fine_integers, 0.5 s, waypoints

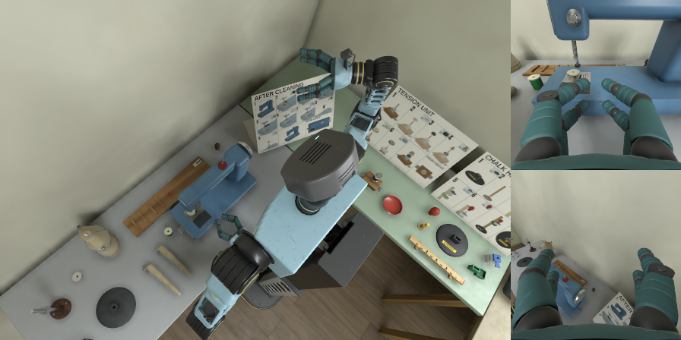R 303 -266 619, 78 56 -28, 61 -79 10, 112, tips 19 -66 131, 19 66 131, -19 66 131, -19 -66 131. L 246 103 85, 98 -3 -17, -3 -100 0, 16, tips 19 15 131, 19 -17 132, -19 -17 132, -19 18 132. Base. Camera 63 308 1290, 18 -35 -92, -73 -68 12
30315,-26620,61899,-21424,-8142,-16572,11170,1857,-6588,13114,1857,6569,13122,-1857,6569,13122,-1857,-6573,13120,24583,10283,8480,23926,-393,20062,1583,1853,1528,13138,1857,-1675,13155,-1857,-1731,13161,-1857,1789,13157,0,0,0

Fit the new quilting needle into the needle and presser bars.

30315,-26616,61899,-21408,-8149,-16594,11170,1857,-6583,13117,1857,6567,13123,-1857,6567,13123,-1857,-6567,13123,24420,9108,7801,23898,341,20740,1228,1853,1450,13132,1857,-1429,13131,-1857,-1440,13138,-1857,1400,13134,-7,-2,-1
